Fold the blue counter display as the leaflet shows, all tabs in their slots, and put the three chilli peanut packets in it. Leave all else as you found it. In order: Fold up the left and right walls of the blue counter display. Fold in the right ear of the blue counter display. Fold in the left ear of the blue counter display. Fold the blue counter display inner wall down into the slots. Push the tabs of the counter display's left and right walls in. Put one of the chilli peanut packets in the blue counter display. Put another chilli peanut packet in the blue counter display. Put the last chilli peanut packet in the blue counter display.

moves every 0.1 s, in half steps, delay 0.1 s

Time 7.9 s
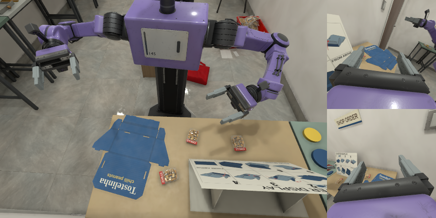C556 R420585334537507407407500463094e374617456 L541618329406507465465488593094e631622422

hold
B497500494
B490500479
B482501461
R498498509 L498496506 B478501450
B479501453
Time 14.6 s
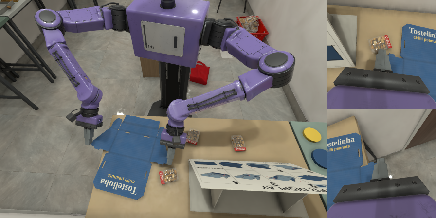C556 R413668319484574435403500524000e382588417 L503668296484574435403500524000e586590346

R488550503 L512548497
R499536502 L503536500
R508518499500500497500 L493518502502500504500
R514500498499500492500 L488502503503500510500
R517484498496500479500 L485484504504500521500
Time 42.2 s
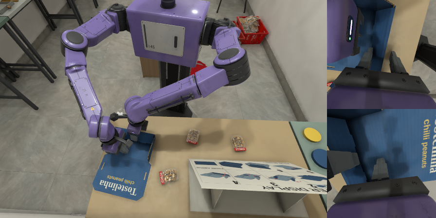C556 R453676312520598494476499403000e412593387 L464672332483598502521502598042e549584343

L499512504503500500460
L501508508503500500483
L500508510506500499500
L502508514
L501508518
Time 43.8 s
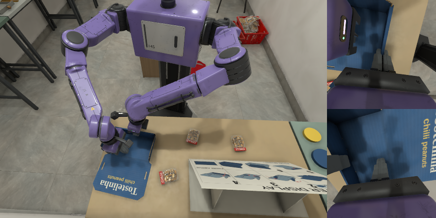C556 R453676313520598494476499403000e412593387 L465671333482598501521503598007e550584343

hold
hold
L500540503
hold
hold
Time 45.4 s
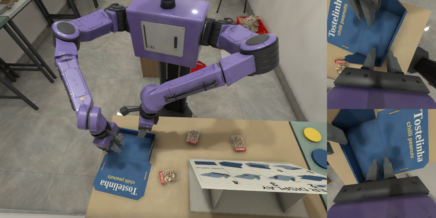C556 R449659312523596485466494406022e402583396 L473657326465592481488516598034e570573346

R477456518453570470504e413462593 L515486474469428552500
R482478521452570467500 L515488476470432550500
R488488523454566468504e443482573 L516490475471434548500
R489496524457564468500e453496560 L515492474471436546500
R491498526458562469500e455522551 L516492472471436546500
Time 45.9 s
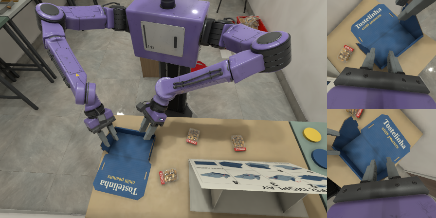C556 R444652314523581447427478435030e389577411 L477655321456572446441522578037e575576346

R488500526458562469503e448558546 L518494473470436547503
R485500526454566468500e451584539 L520498473469434549500e443540480
R479498524450572467504 L523506472469432549500
R475498524445576467500 L524522471468434546500
R473506522445576467503 L522538471473442540500
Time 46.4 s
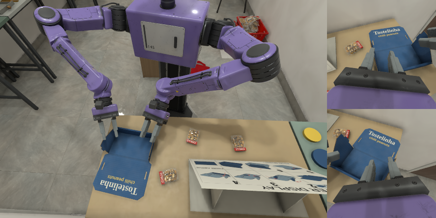C556 R441653320508560420405482476037e381590418 L481655316467547418410511543040e565583343

R473524520448572469500 L514554475480460527500
R476544515456560472500 L507562480488476516500
R484560505470542480500 L502554487
R490566497481524488500 L502540491
R495556494
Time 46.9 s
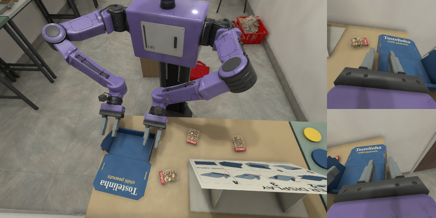C556 R437659323482536409402499518040e383603413 L483664312480534408402500521040e554591341

R498540496496504499488 L501510498500500500488
L500504500
R500512500
hold
hold
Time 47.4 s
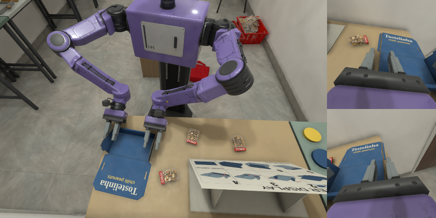C556 R436665322480534408402500521028e384607411 L483666311480534408402500521040e554592341

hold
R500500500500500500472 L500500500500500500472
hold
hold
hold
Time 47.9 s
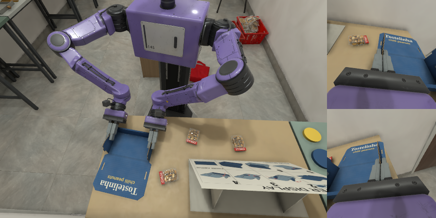C556 R436666322480534408402500521005e384607411 L483666311480534408402500521005e554592341

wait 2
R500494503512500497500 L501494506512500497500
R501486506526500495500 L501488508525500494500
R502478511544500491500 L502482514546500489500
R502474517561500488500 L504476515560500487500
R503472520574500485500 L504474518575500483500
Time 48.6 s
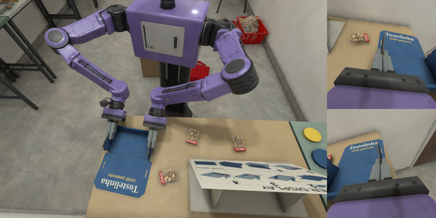C556 R436663323481550415402500522005e383601412 L483664313482550415402501521006e560590341

R504474521583500482500 L506474519585500483500
R504478521590500480500e515442486 L504478521590500483500
R506482519594500478500e526454472 L503482520592502484500
R507488518594500478500 L501488518592502484500
R507492518593500479500 L501496518590500483500
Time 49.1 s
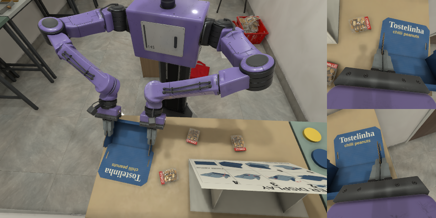C556 R437660326489588454402500522005e386591410 L484660316491588454402501521006e569588342

R507500518586500482500 L503504520588500483500
R507504518580500483500 L503508520582500484500
R508508516571500485500 L504512518571500485500
R506510515562500487500 L502512517562500487500
R506510512551500488500 L501512516551500488500
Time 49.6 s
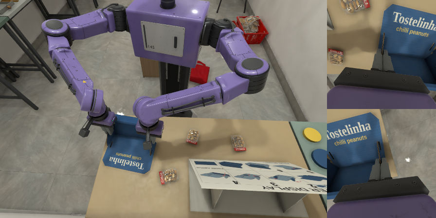C556 R438661329500600503402499521005e396589399 L485661319500600503402500521005e564591341

R504508511540500490500 L500510513542500491500
R504508508530500493500 L500510510530500493500
R502508507522500494500 L501508508524500495500
R502508507520500497500 L501508508521500496500
R502508507520500497500 L501508508521500496500
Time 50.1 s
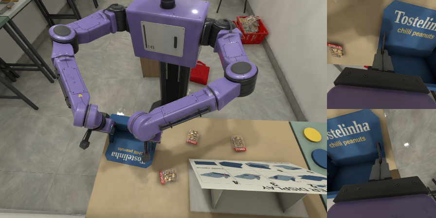C556 R438662331505597524402500521005e403591393 L485663321505597524402500521005e558594341

R502508507520500497500 L501508508521500496500
R501510506521500496500 L501508508522500494500
R501510508521500496500 L501510508522500494500
R501510508521500496500 L501510508522500494500
R501506506515500496500
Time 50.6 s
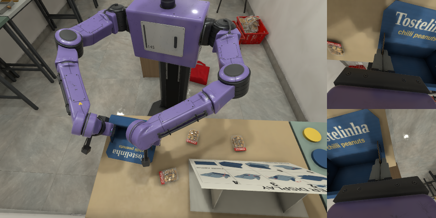C556 R438664332508592537402500521005e409593389 L485665322508593537402500521005e553596341

hold
L502504504507500498500
R502506504
hold
hold
R500500500490502503500 L501500498489500502500
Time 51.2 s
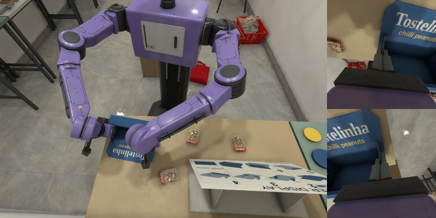C556 R439664332509591540402500521005e410593388 L485665323509591540402500521005e552596341

R498494493475502506500 L499494492474500505500
R496486485452500511500 L498486483450500510500
R494476478429500515500 L495476476429500515500
R494472478412500517500 L496470475412500517500
R494470478401500519500 L495470476402500521500
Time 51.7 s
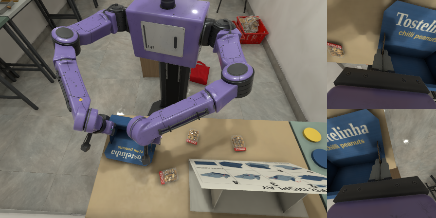C556 R438662330503598518402499521005e399589396 L485663320504598517402501521005e561592341

R496478479397500521500 L497476478396502522500e566470509
R496486479394500521500e427506578 L497486478395502524500
R497498480396498522500e442520564 L496496479396502522500
R499506482397498521500 L494504481399502522500
R498512483403498520500 L495512484402502521500
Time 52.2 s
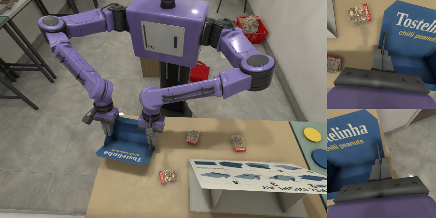C556 R437660326489588455403499522005e386590410 L484660316491588454402501520005e569588342

R499518484407498518500 L495516484407502521500
R502520484416498515500 L495518484417502518500
R501522486428498513500 L496520485428502516500
R502520487442498511500 L494518488442502514500
R503518490454500508535 L494516491453502513535
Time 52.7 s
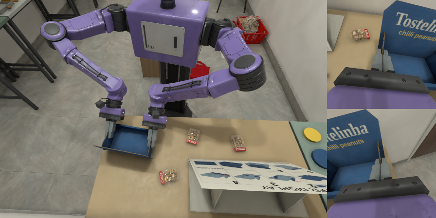C556 R436664323481550415402500522005e384600411 L483664312482550415402501521005e558589341

R502512494469500504500 L496510495468500509500
hold
hold
L500500500497500500500
R500500500499500502500
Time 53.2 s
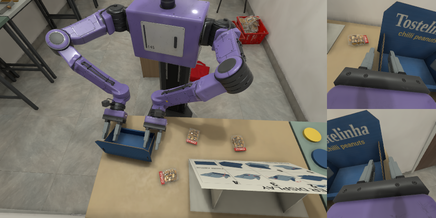C556 R436665322480535408402501521040e385604410 L482666311480534408402499521040e552590341

hold
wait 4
L500500503
L502500504
hold
hold
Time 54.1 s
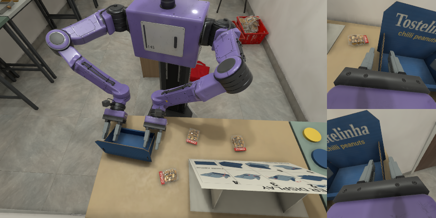C556 R436666322480534408402500521040e385604409 L483666312480534408402500521040e552590341

hold
hold
R504478511503498500500 L502476511503502500500
R503456522506496499503 L505450524507502498504
R494426538513494500500 L515414536510504497500
R475410551520492497508 L531386543512504497517
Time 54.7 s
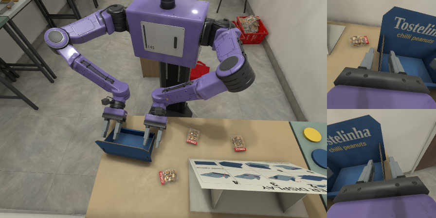C556 R436661324481537409402500520043e383601412 L483660314479537409402500522044e555586342

R439416555530488497500 L554368535514504495500
R403434553535484496506 L573360522514504495510
R389454545536482495500 L582370511511504496500
R393468537532482494500 L578386506510504497505
R414476528525486494500 L563412502
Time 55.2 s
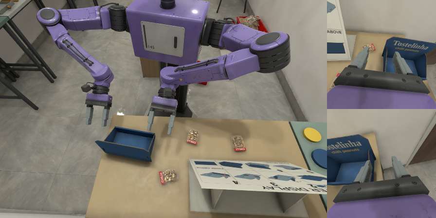C556 R421649334490555417401498511057e373592438 L495637319478544413403501525074e579573349

R434484521516490495500 L548434499506502499500
R459488512511494496500 L531460498
R478496506507496498503
hold
hold
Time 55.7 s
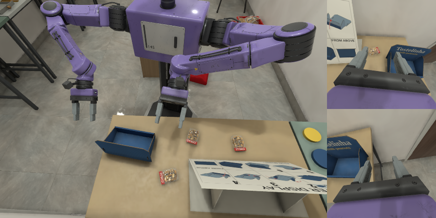C556 R413647336496562421400500506060e372592448 L502628319477547415403500526074e591571354

hold
hold
R500498500
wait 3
B499500500
R500500500 B490500500
B475500500
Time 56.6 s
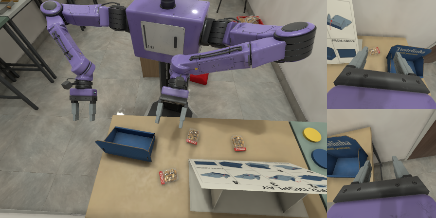C556 R413647336496562422400500506060e372592448 L502628319477547415403501526074e592571356

B459500496
B450501490
B450501490
B459501492
B475501494
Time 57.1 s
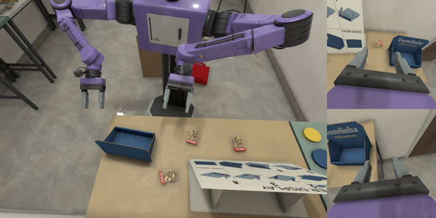C556 R420646357496561421400500505060e379592469 L510627340478546414403500525074e599571377

hold
hold
hold
hold
hold
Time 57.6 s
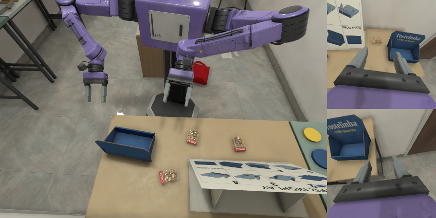C556 R419647360495562422400500506060e379592473 L509628342477547415404501526074e599571378

hold
hold
hold
hold
hold
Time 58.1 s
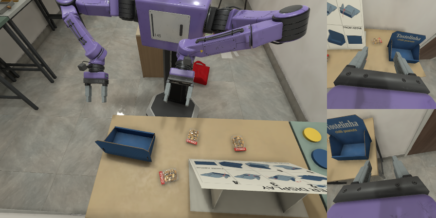C556 R420647360496562422400500506060e379592472 L509628342477547415403501526074e599571378

L516520495504502498500 B500500500
L534544485510502497500
L558578473516504495500
L577600463521506496500
L587614460524506495500
